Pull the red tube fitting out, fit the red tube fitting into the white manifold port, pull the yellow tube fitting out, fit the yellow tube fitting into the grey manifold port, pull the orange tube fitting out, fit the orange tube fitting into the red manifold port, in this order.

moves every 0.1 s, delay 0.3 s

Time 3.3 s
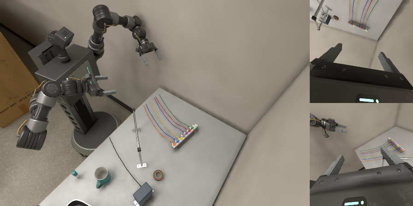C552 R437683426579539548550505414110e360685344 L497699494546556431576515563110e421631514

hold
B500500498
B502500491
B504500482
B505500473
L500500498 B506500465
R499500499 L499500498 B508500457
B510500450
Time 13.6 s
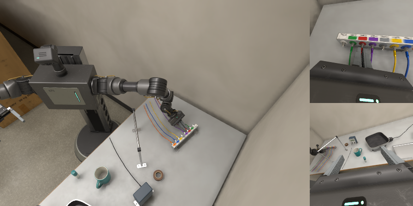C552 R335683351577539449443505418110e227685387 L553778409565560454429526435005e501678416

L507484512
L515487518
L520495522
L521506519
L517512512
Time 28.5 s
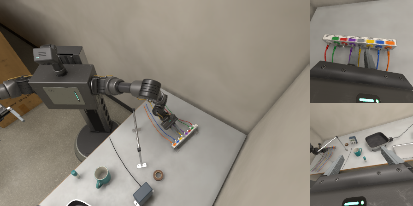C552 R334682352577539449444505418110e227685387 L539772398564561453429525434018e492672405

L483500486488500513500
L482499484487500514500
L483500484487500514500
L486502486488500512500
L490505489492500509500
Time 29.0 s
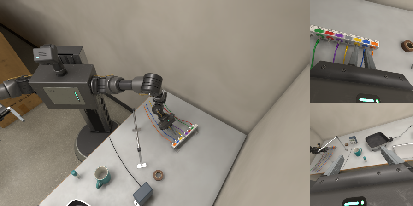C552 R334682352577539449444505418110e227685387 L531771392550563441427495432018e494669412

L494508491
L498511492499500501500
L500512493
L501511495
L500508497
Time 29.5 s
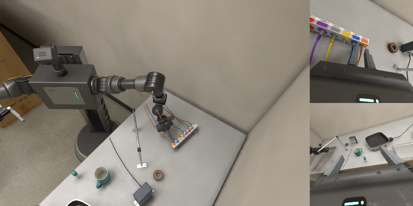C552 R334682352577539449444505418110e227685387 L525774385541561432429474434018e498671417

L500504498
hold
L500500500
hold
L500500500500500500482
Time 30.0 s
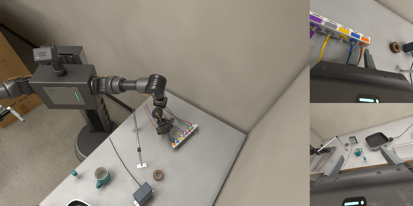C552 R334682352577539449444505418110e227685387 L526778383541561432429474434018e500675417

hold
hold
hold
hold
hold
hold
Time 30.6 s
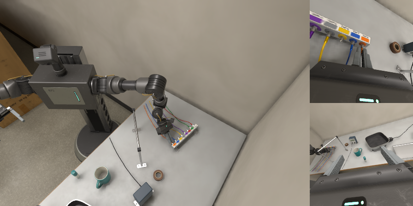C552 R334683352577539449444505418110e227685387 L526778383541561432429474434005e500676416

hold
L498500503
L495500505
L492500509
L489499512
L489495513
L494491510
L502487511e497489507
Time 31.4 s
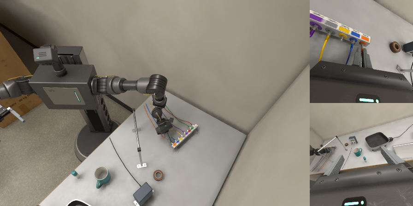C552 R335683351577539449444505418110e227685387 L524778385541560432429475434005e501676418

L510484515
L519488522
L528494528e506499519
L534499532e510503527
L536501533e510507524
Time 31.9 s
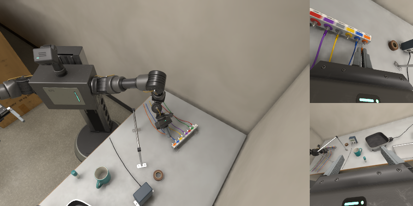C552 R334683351577539449444505418110e227685387 L525772392541561432429474434005e500672421

L534501532500500500500e509510517
L531501529
L525505521
L520511515
L513515507
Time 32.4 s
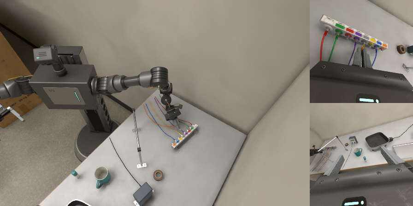C552 R334682352577539449444505418110e227685387 L541772408540561432429474435005e504674431

L509514501
L506508497
L505503496
L504500496
L504500496e500502495
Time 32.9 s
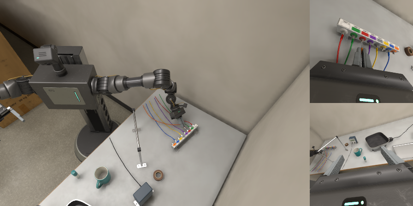C552 R334682352577539449444505418110e227685387 L550778412540561432429474435005e508682436

L503500496
L503500496
L503500497
L503499497
hold
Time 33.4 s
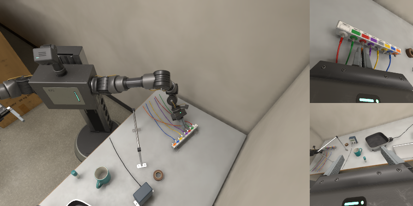C552 R334682352577539449444505418110e227685387 L552778410541561432429474435005e508683434

hold
hold
L503500496
L505499495
L506499494
L507500492
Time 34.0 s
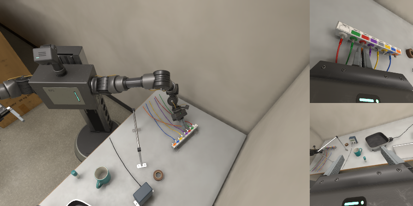C552 R334682352577539449444505418110e227685387 L552778410540561432429474435005e508682434

L508500492
L509500491
L508500491
hold
L504500495
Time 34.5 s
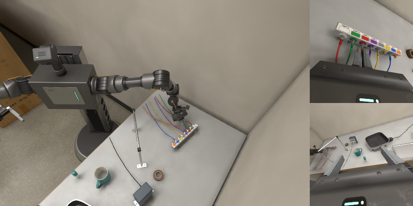C552 R334682352577538449444505418110e227685387 L553778409540562432429474435005e508682434

L502500498
L500500500
L498500501
hold
hold
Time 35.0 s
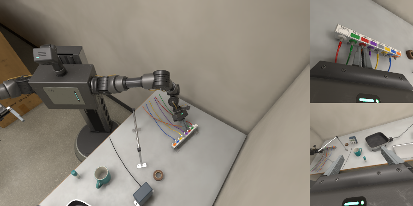C552 R334682352577539449444505418110e227685387 L553778408540561432429474435005e507682433

hold
L498500500500500501513
L499500500
hold
L499500500500501500500
L499501500
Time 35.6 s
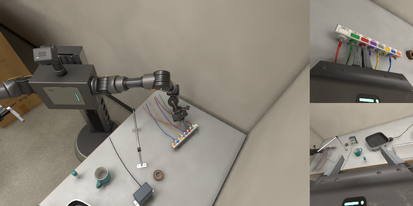C552 R334683352577539449443505418110e227685387 L553778408541561432429474434005e508682433

L499501501
hold
L499500501
hold
L500500500500500500482
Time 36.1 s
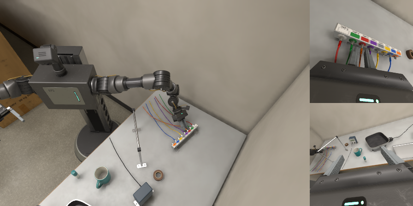C552 R334683352577539449444505418110e227685387 L553778408540561432429474435018e508683434

hold
hold
hold
hold
hold
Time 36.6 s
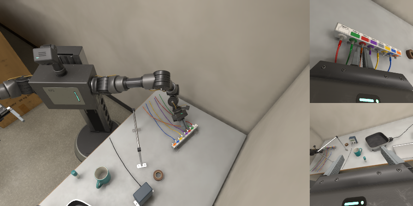C552 R334683352577539449444505418110e227685387 L553778409540561432429474435006e508683434

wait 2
L501499499
L501500497
L502500496
L503500495
L504500493
L505500492
hold
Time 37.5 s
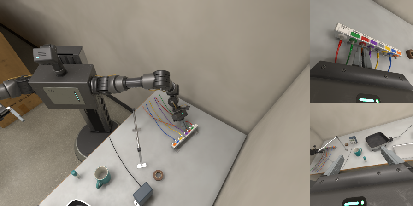C552 R334682352577539449444505418110e227685387 L553778409540561432429474435005e508683434

hold
L505500492
L505499492
hold
L504500492
L504500494
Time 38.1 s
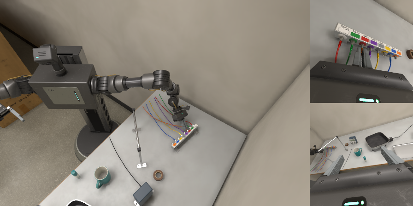C552 R334682352577538449444505418110e227685387 L553778408540562432429474434005e508682433

L503500496
L501499498
L500499499
L500499499
hold
hold
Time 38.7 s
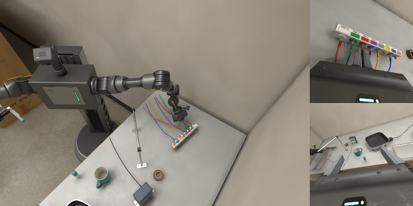C552 R334682352577539449443505418110e227685387 L553778408540561432429474435005e508682433

L500499499
hold
L500499498
L501499496
L503499495
L504500494
L505500492
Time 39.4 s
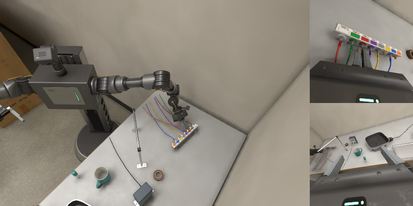C552 R334682352577539449444505418110e227685387 L553778408540561432429474435005e508683434

L506500491
L506500490
L506500490
R501501498
hold
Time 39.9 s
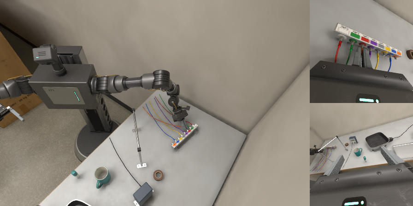C552 R334682352577538449444505418110e227685387 L553778408540562432429474435005e508682433

L505499490
hold
L505500490
hold
R502501497 L505500491
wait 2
L503499494
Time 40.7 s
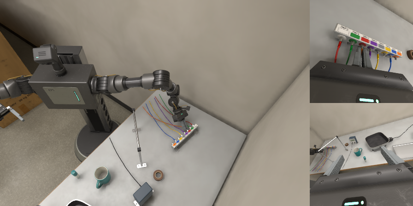C552 R334682352577538449444505418110e227685387 L553778408540562433429475434005e507682433

L502499496
L500499499
L499499501
L498499501
L498499501
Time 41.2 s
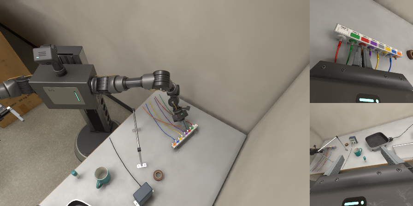C552 R334682352577539449443505418110e227685387 L553778408540562432429474434005e507682433

hold
R500500500 L498499502
hold
L499499502500500500513
R498499501 L500499501
